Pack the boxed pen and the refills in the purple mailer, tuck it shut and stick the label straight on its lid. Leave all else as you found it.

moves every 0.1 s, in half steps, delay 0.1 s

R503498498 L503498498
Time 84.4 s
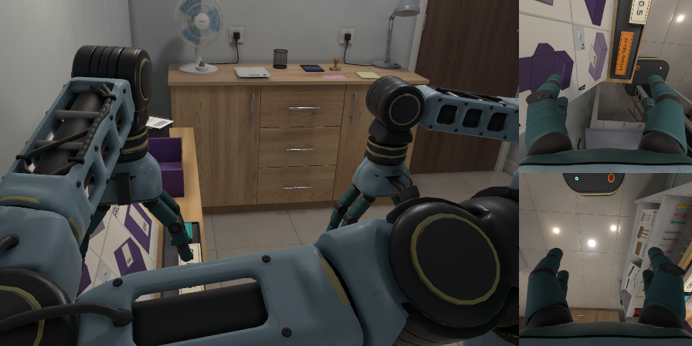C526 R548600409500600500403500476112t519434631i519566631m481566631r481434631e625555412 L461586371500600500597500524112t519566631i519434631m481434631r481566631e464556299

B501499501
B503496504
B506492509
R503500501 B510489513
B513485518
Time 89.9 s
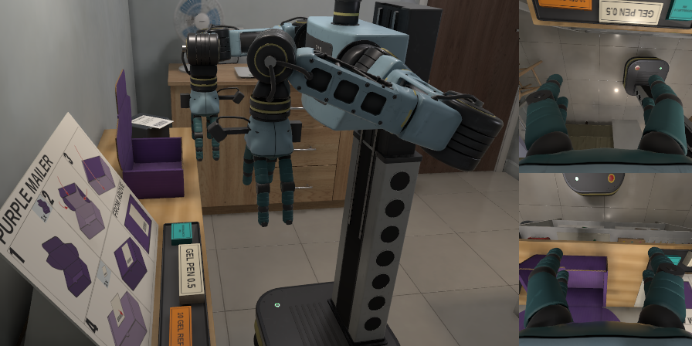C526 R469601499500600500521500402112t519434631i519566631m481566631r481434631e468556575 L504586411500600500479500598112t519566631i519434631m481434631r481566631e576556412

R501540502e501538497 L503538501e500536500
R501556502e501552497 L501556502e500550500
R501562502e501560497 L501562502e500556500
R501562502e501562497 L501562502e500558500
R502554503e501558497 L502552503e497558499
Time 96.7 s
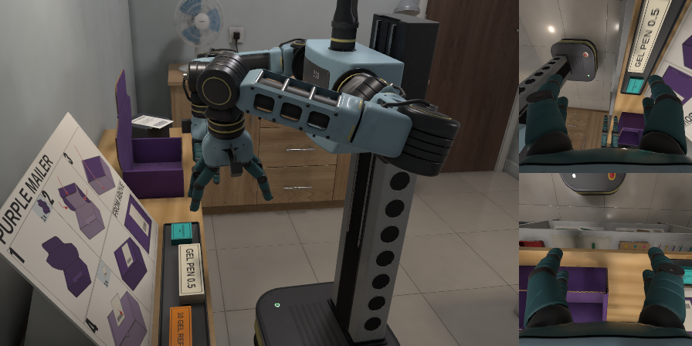C526 R469615499500600500521500402112t519434631i519566631m481566631r481434631e468571575 L488595428502599516402505480112t519566631i519434631m481434631r481566631e560558410

L490480466472506504500
L495484480481504504500
hold
hold
hold
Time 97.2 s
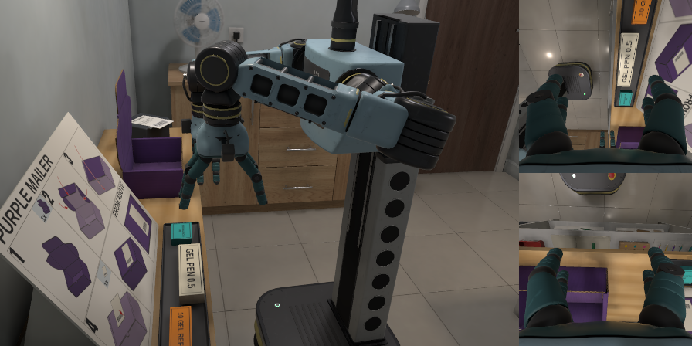C526 R469615499500600500521500402112t519434631i519566631m481566631r481434631e468571575 L486592422500600500401500483112t519566631i519434631m481434631r481566631e559556411

hold
hold
hold
L502498503
L503498505
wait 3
L476526498t500496500i500505500m500505500r500495500
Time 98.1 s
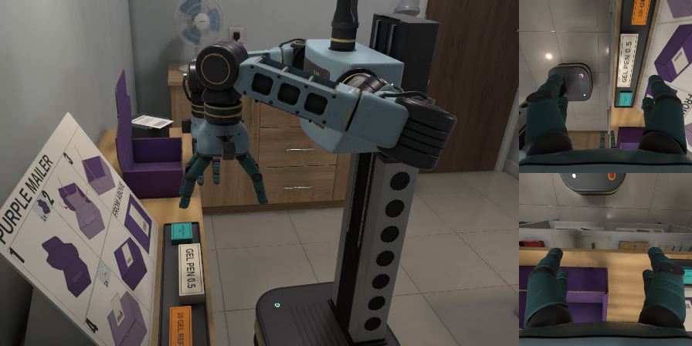C526 R469615499500600500521500402112t519434631i519566631m481566631r481434631e468571575 L486592422500600500401500483112t519566631i519434631m481434631r481566631e559556411

L452556492t500488500i500512500m500512500r500488500
L431580491t500488500i500512500m500512500r500488500e447478507
L425592489500500500500t500489500i500511500m500511500r500489500e440486508
Re500492500 L438602491t500489500i500511500m500511500r500489500e448500506
R502498503 L455604493t500489500i500511500m500511500r500489500
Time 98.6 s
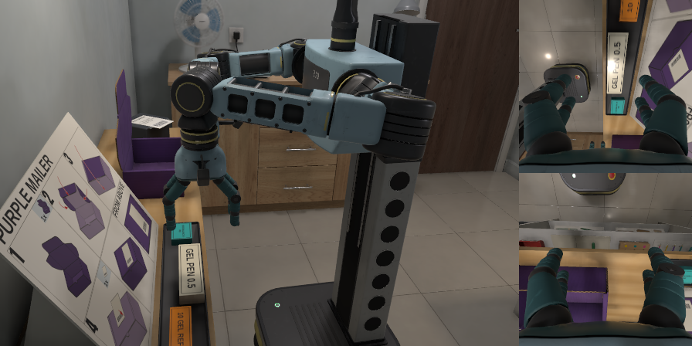C526 R469615499500600500521500402112t519434631i519566631m481566631r481434631e468571575 L474606420502600500401502483086t519551631i519448631m481448631r481552631e550554412

L476578498t500489500i500511500m500511500r500489500
Lt500489500i500511500m500511500r500489500
L498518501t500498500i500503500m500503500r500497500
Lt500490499i500516499m500516499r500484499
Lt500497500i500504500m500504500r500496500
